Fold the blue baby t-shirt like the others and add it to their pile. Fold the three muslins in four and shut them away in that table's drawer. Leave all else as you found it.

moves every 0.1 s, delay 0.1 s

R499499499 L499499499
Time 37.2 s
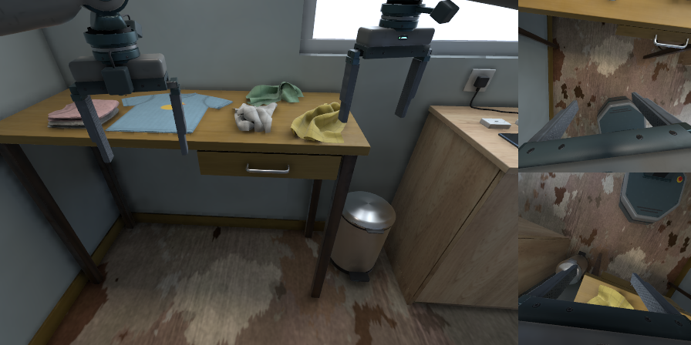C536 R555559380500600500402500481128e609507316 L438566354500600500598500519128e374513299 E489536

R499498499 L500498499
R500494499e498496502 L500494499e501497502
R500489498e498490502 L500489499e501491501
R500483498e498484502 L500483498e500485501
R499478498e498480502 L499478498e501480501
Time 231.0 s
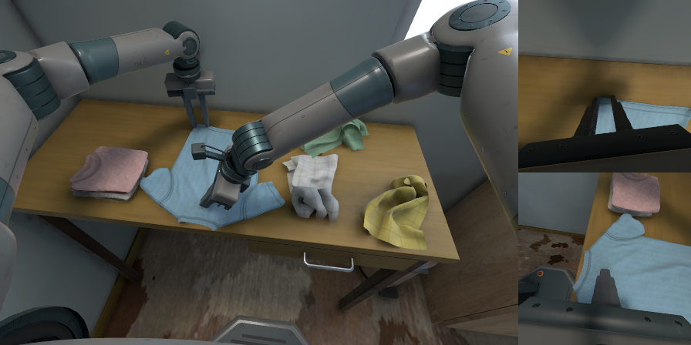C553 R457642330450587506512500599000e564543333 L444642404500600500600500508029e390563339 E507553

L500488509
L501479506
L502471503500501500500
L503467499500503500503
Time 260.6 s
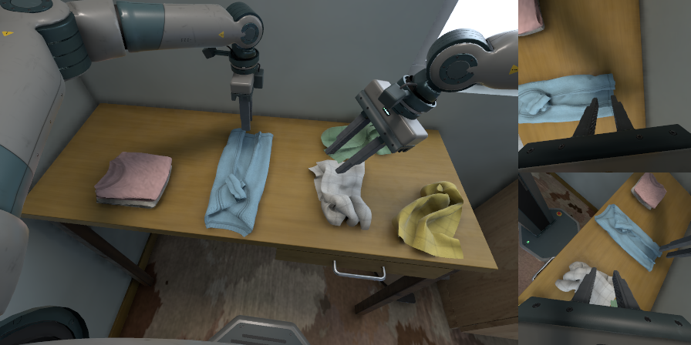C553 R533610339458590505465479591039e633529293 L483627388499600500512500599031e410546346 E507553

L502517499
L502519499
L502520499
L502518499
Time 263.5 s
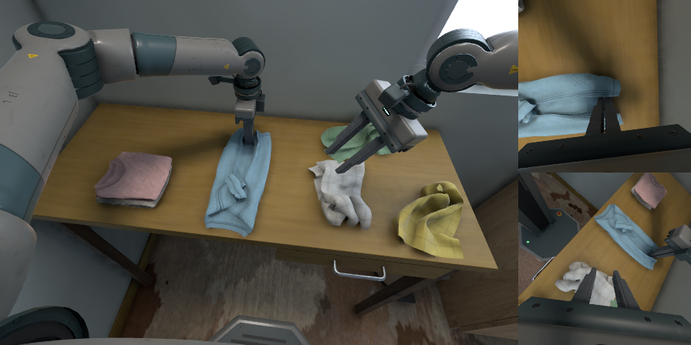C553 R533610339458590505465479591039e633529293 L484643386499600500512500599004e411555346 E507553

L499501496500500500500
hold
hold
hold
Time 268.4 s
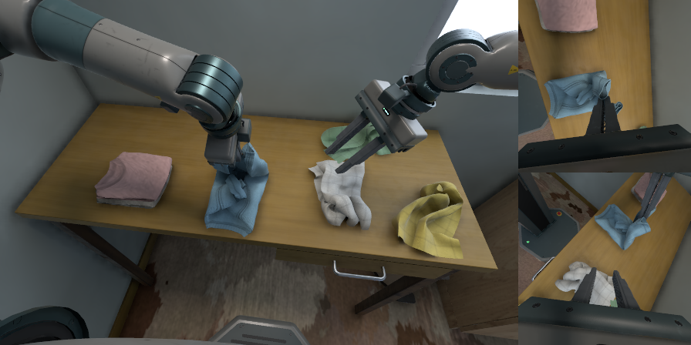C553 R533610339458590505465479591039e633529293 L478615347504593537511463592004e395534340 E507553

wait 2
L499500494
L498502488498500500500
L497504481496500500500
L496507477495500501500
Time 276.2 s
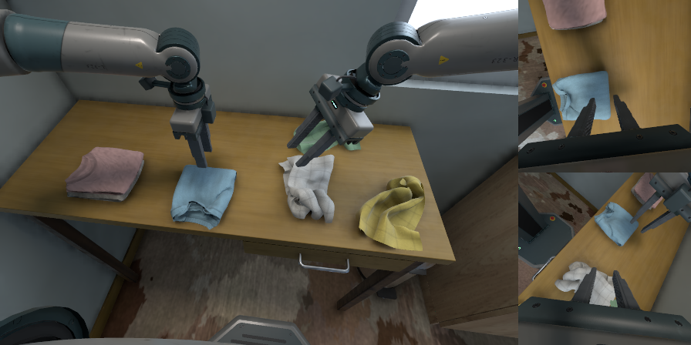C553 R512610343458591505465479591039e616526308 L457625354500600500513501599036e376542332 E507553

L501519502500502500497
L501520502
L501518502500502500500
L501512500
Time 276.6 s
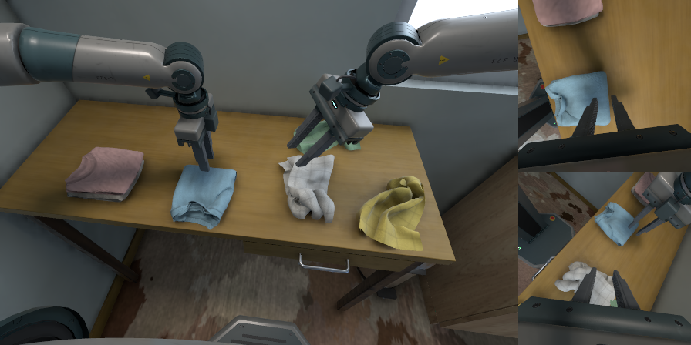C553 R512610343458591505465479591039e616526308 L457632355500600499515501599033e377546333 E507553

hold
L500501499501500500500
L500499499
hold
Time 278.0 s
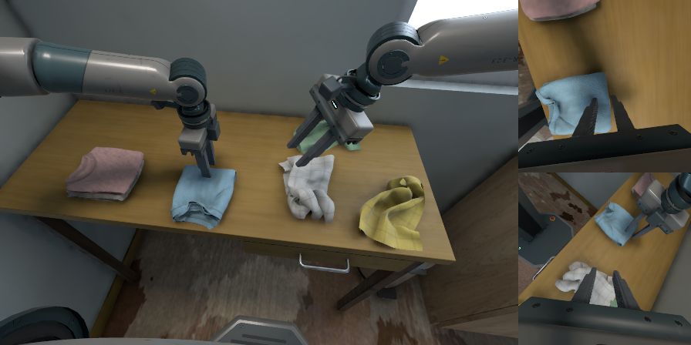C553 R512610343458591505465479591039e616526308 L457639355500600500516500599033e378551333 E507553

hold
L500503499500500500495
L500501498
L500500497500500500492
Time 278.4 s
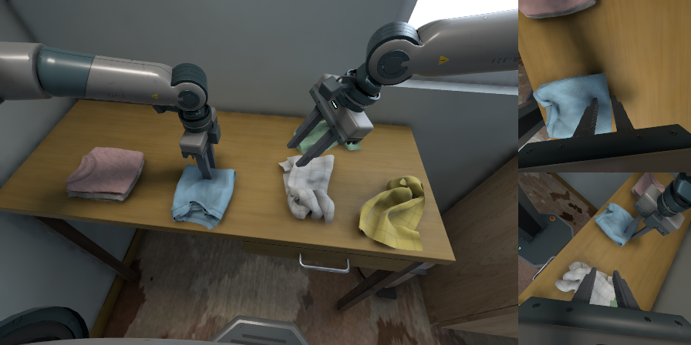C553 R512610343458591505465479591039e616526308 L457641355500600499516501599028e378552334 E507553

L500500496
L500500496500500500496
L500500495
L500500495500500500495
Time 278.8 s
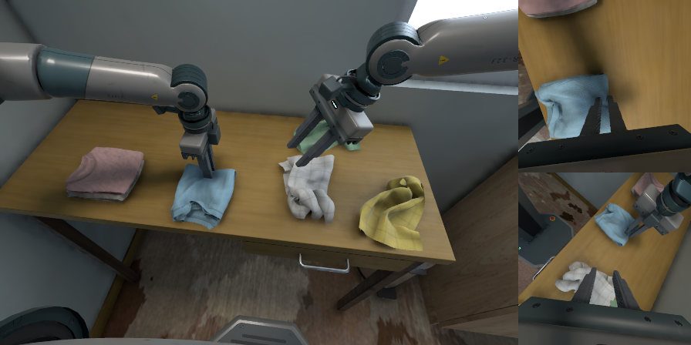C553 R512610343458591505465479591039e616526308 L457641354499600499516501599016e378552334 E507553

L499500495
L499500495500500500494
L499499494500500500494
L500499494
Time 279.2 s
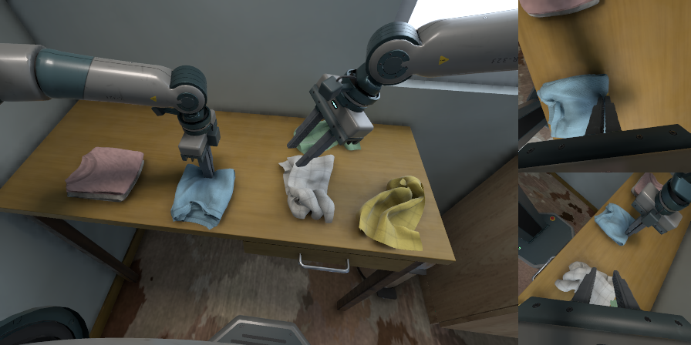C553 R512610343458590505465479591039e616526308 L457641353499600499516501599005e378552333 E507553

L500499495
hold
L500500498500500500490
hold
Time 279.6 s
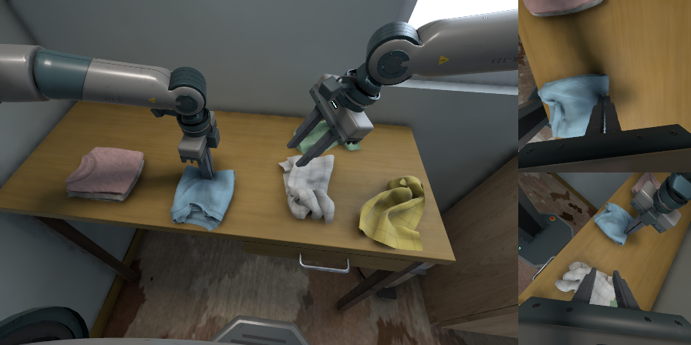C553 R512610343458590505465479591039e616526308 L457641352499600499516501599005e377552333 E507553

hold
L500495498e501495501
L500489497
L500484496
L499480495
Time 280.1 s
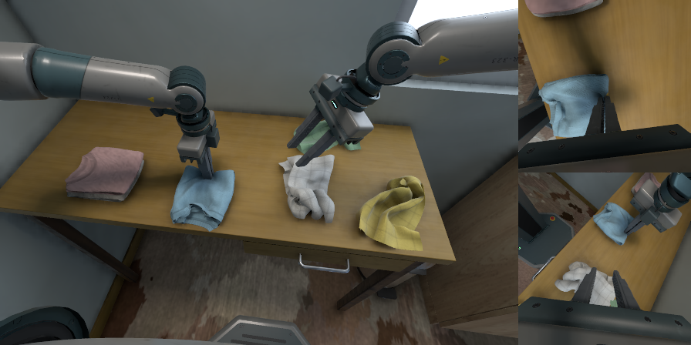C553 R512610343458591505465479591039e616526308 L457640351500600499516501599004e377551333 E507553

L499479495
L499479495
L500480496
L500483496
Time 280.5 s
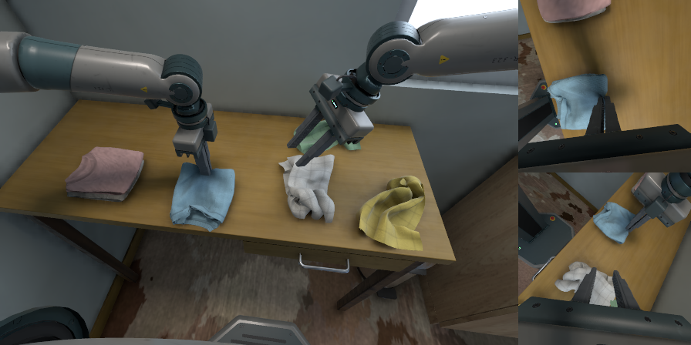C553 R512610343458591505465479591039e616526308 L457633350500600500516501599004e376547332 E507553

L500489497
hold
hold
hold
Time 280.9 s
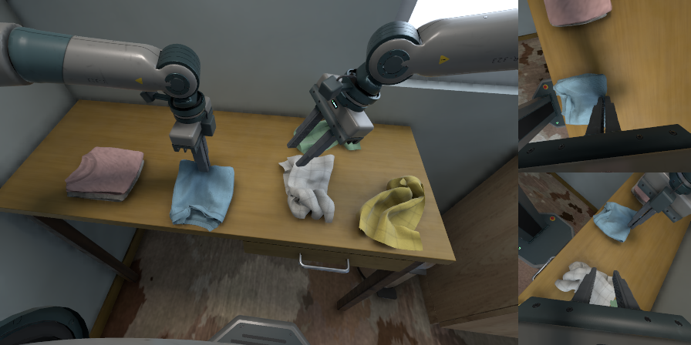C553 R512610343458590505465479591039e616526308 L456629349499600499516501599004e375545332 E507553

hold
L500495497
L500491495
L500487493
L499485491
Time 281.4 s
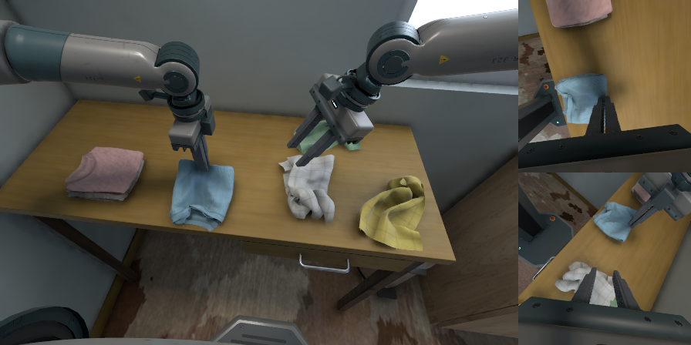C553 R512610343458591505465479591039e616526308 L456628349500600499516501599004e375545332 E507553

L499483491
L499480490
L499478489e497486497
L499476489e498484497
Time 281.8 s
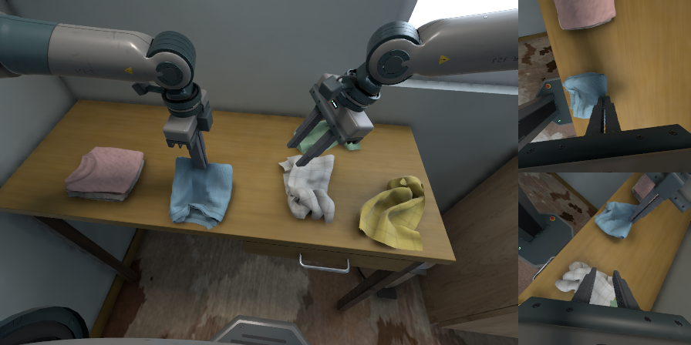C553 R512610343458591505465479591039e616526308 L456622346500600500516501599004e374542331 E507553

L498473489
L498471489
L498468490500499500500
L497465491500498500500
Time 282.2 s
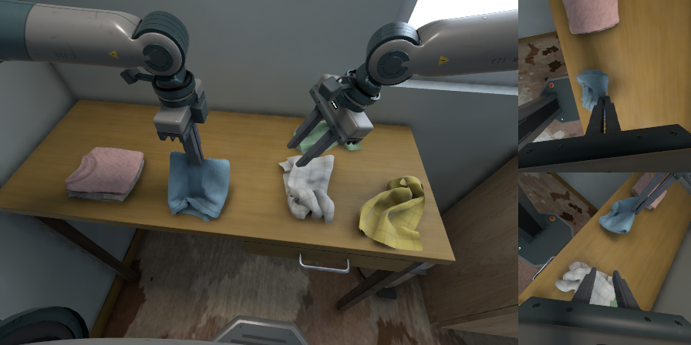C553 R512610343458591505465479591039e616526308 L455613343500600500515500599004e373536329 E507553

L494462492500496500500
L489459493500494500500
L485461495499493500500e489480486
L483464497499493501500
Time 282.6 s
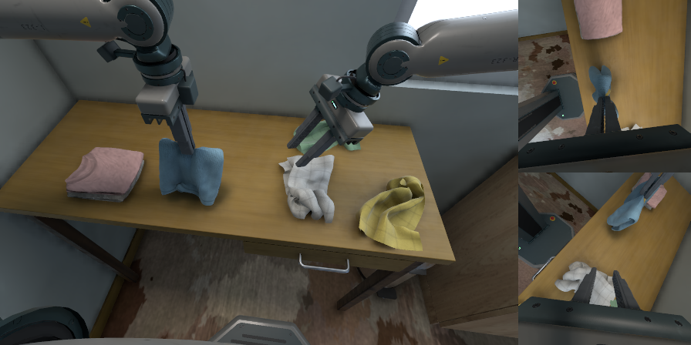C553 R512610343458590505465479591039e616526308 L453600340500600500510500599004e370530326 E507553

L483474499500492501500
L483482500500491501500
L483489501501490502500
L482492501501488502500
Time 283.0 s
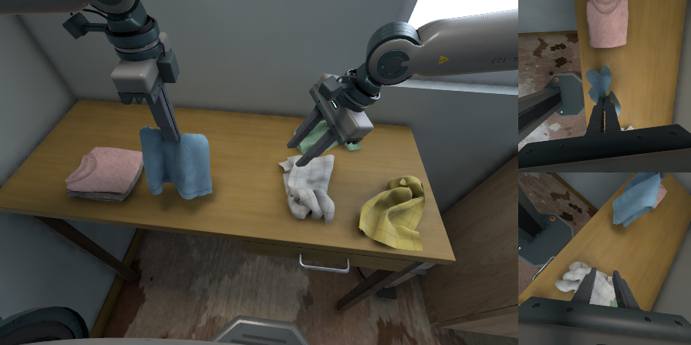C553 R512610343458590505465479591039e616526308 L447592340499600500501500600004e366525321 E507553

L481494502501487502500
L481495502501487502500
L480496503502487503500
L480496504502488503500
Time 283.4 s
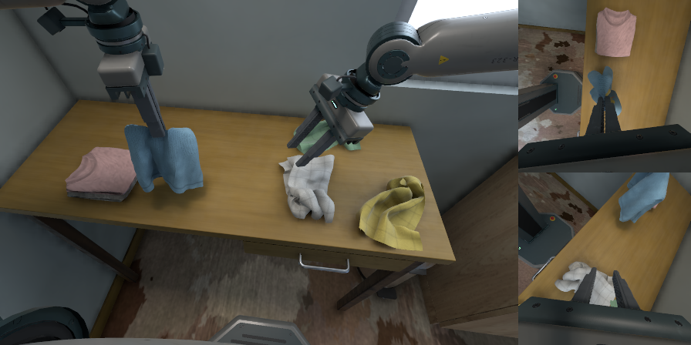C553 R512610343458591505465479591039e616526308 L441590341497600500486499599004e362525317 E507553

L480496504502487503500
L479496504501487502500
L479496504501487502500e491499490
L478496505501487502500
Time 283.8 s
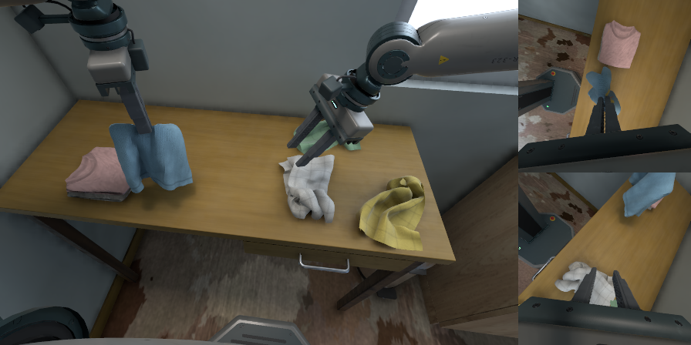C553 R512610343458590505465479591039e616526308 L433589343494600501471497596004e358525314 E507553

L478496505502487503500
L478497504502488503500
L478497504502488503500
L478497504501487502500
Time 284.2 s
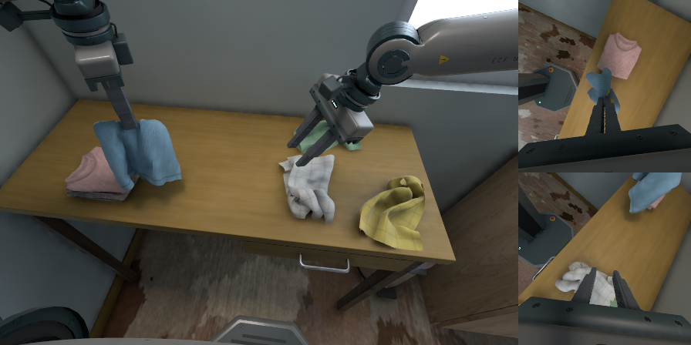C553 R512610343458591505465479591039e616526308 L426588345491600502457494590004e354525310 E507553

L477497505501487502500
L477498505501487503500
L477498504502487503500
L478498503502487503500
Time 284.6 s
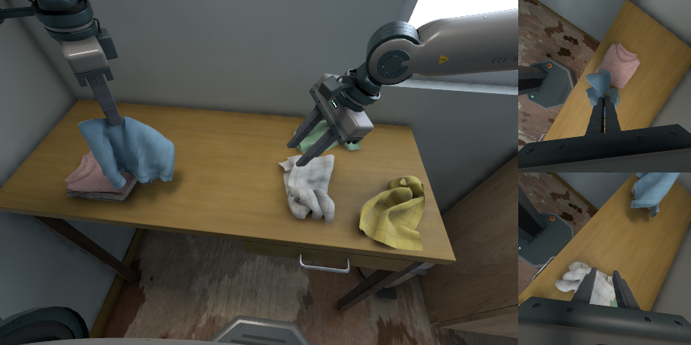C553 R512610344458591505465479591039e617526308 L418587347489599502444492583004e351526306 E507553

L478498503502487503500
L478499503502488503500e493499491
L478499503502488503500e493500491
L478499503503488503500
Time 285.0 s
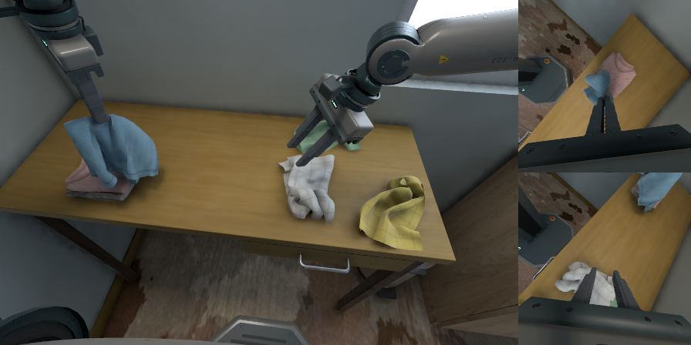C553 R512610344458591505465479591039e617526308 L410588349485599502433489573004e348528303 E507553

L478498503504488504500
L478498503504488505500
L478498503504488505500
L478499502504489504500
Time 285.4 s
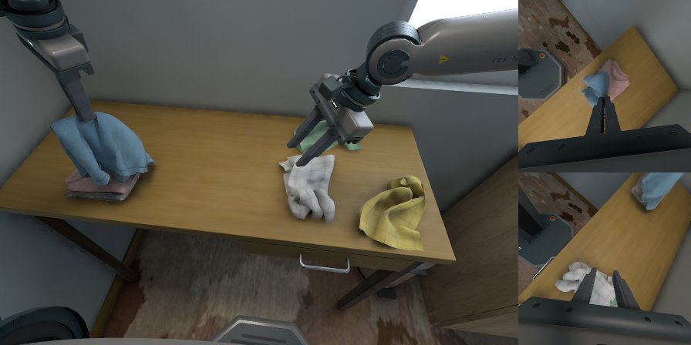C553 R512610344458591505465479591039e617526308 L402587350481598503424483562004e346528300 E507553

L477499502504489504500
L477499502504488504500
L477499503504488505500
L477499503504488505500
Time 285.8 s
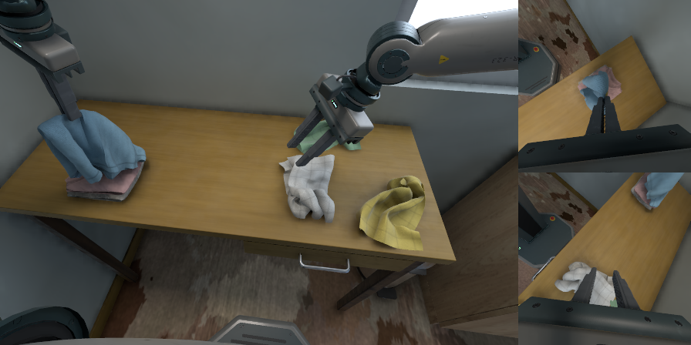C553 R512610344458591505465479591039e617526308 L394587351476597505417477550004e343530297 E507553

L478499503504488504500
L478499502504489504500
L479499502504489504500e497500495
L480499502504490504500
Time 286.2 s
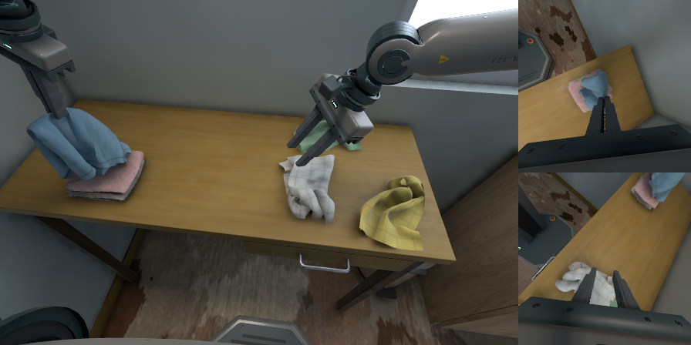C553 R512610344458591505465479591039e617526308 L386588353471596505412471538004e342531294 E507553

L481498502503490504500
L482498501503491504500
L484499501503492503500
L486499501503493503500
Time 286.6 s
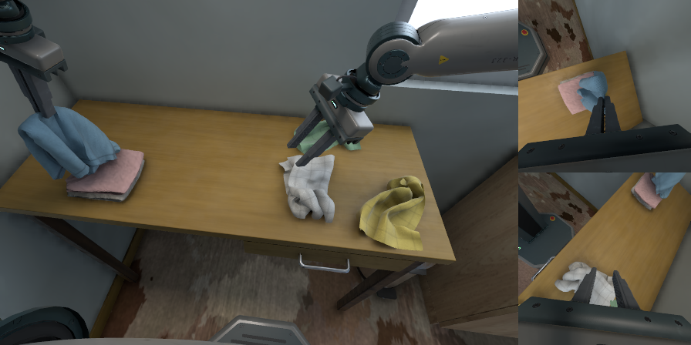C553 R512610344458591505465479591039e617526308 L379588354466594505410466526004e340532292 E507553

L487499501502493503500
L489499500502494502500
L491499500502495502500
L493499500502496502500
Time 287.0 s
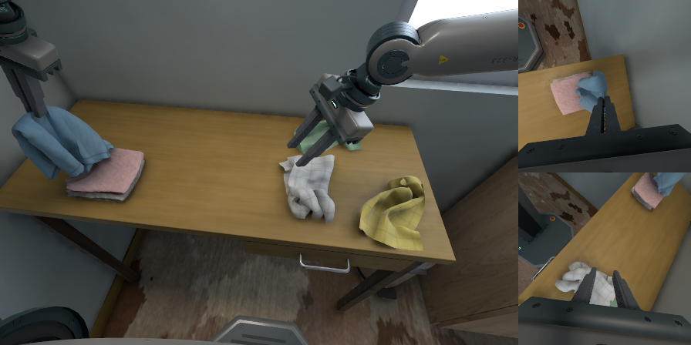C553 R512610344458591505465479591039e617526308 L375588354464593504409463518004e340533291 E507553

L495498500501497501500
L498498499
hold
hold
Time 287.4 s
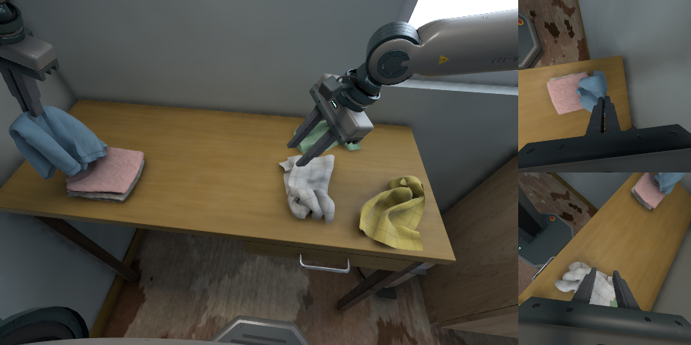C553 R512610344458591505465479591039e617526308 L373588355463593504409462515004e339533291 E507553

hold
hold
hold
L502498499
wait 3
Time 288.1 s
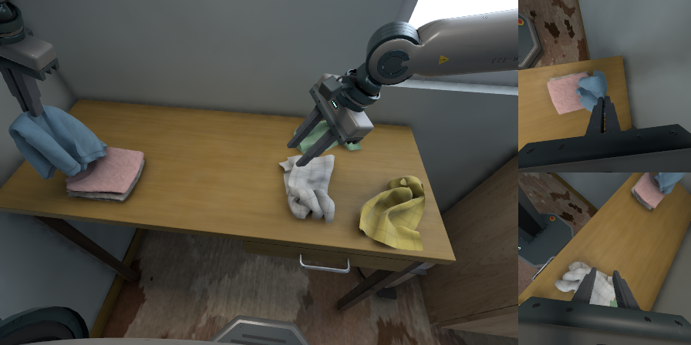C553 R512610344458591505465479591039e617526308 L373588355463593504409462515004e339533291 E507553

hold
hold
L494499499
L486499500
L478500501500499500500
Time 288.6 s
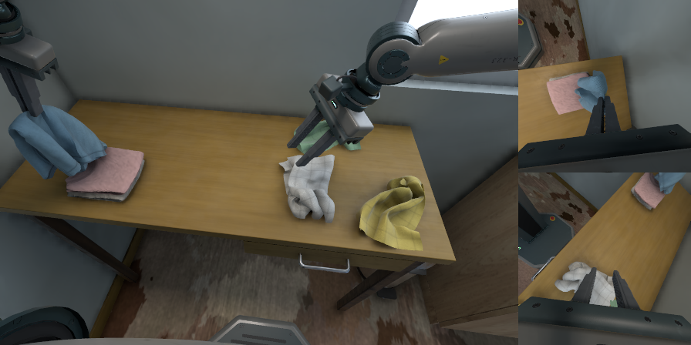C553 R512610344458591505465479591039e617526308 L372588355462593504409462515004e339533291 E507553

L475500502501499500500
L475502502501498500500
L477504502
L481508501501498501500
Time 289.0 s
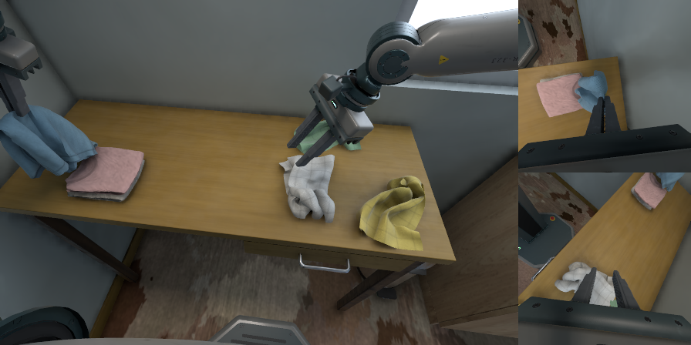C553 R512610344458591505465479591039e617526308 L364589356463593504408463513004e337536287 E507553

L486511501
L496509499501499501500
L506505498
L516501497501500502500e505493509
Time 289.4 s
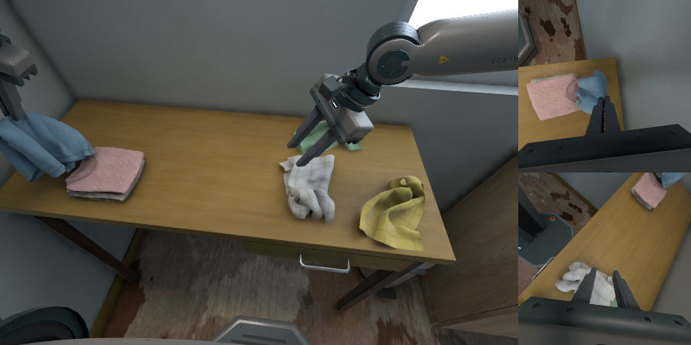C553 R512610344458591505465479591039e617526308 L359592356462593504408462512004e336538284 E507553

L523499496
L526498496500500502500
L527499495500499502500
L527501495500499503500
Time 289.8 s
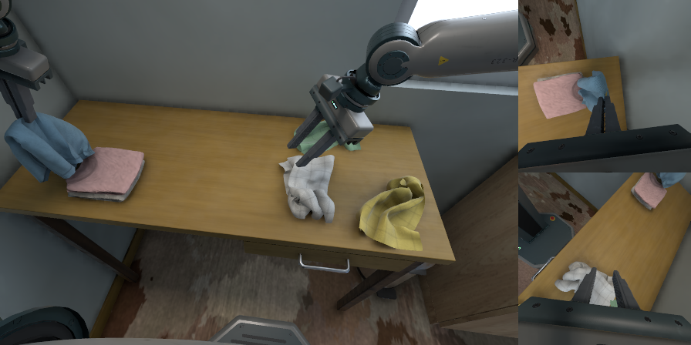C553 R512610344458591505465479591039e617526308 L366593355460592505409460512004e337536287 E507553

L526502495500500503500
L526504496500500504500
L525506496501500505500
L525509496501500505500
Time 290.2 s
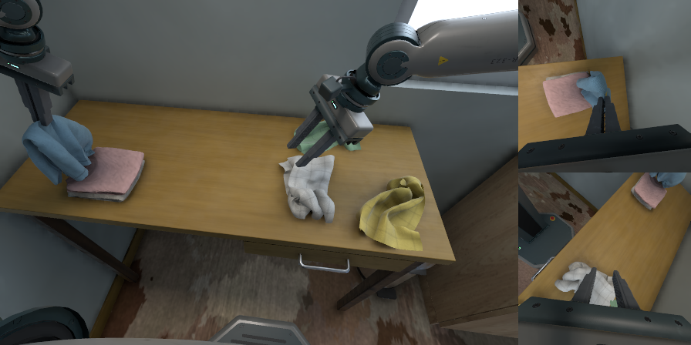C553 R512610344458591505465479591039e617526309 L375594354456590505411456511004e341534293 E507553

L524511496501500505500
L521511496500500504500e514494520
L516509496500500503500e513491516
L510505497
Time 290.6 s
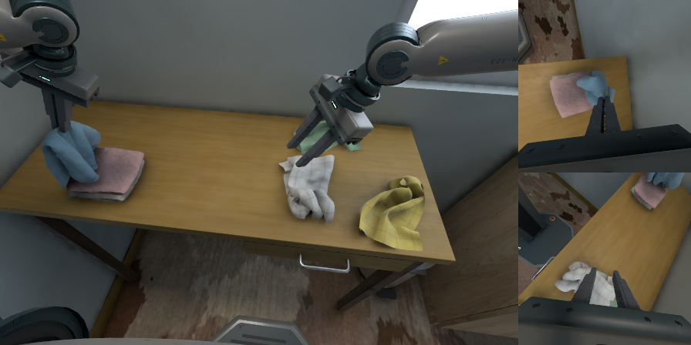C553 R512610344458591505465479591039e617526308 L383598353451587505414451511004e345533301 E507553

hold
hold
hold
hold
L494494500501500503500
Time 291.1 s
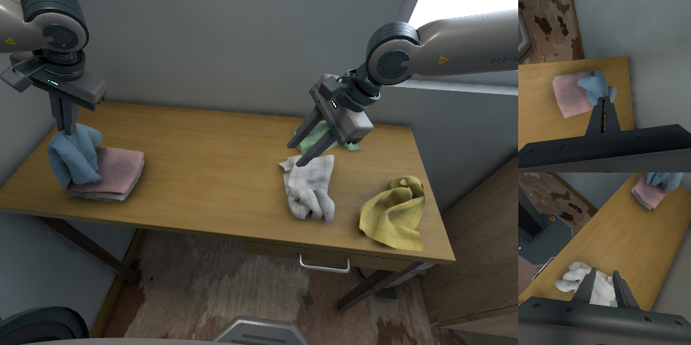C553 R512610344458591505465479591039e617526308 L384599353451587506414450511004e347531303 E507553

L486490501501500506500
L477487502501500508500e499493496
L471488502501500510500e499490495
L467491503502500511500e497492493
